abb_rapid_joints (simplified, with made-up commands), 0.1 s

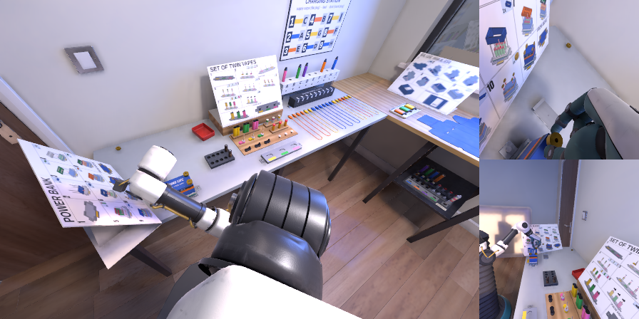R joints 8 13 123 -4 -95 25, 434 -315 104, 0 -1 -100, 91 -41 1, 6, tips 16 31 125, 19 60 125, 6 44 69, -10 42 61, -22 41 56. Torso joints 348. Base. Head -69 47. Camera 37 -78 647, 22 -63 -74, -93 -36 3
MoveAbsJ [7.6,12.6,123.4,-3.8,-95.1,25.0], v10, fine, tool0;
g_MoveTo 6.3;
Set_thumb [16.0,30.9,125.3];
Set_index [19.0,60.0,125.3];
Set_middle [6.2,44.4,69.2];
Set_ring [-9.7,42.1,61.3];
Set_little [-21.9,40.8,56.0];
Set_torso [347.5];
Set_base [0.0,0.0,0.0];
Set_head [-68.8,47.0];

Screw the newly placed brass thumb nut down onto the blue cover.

MoveAbsJ [7.5,12.7,123.5,-3.8,-95.2,25.1], v10, fine, tool0;
g_MoveTo 0.0;
Set_thumb [19.4,39.5,121.7];
Set_index [17.2,53.1,122.3];
Set_middle [6.2,44.3,68.7];
Set_little [-21.6,40.8,55.7];
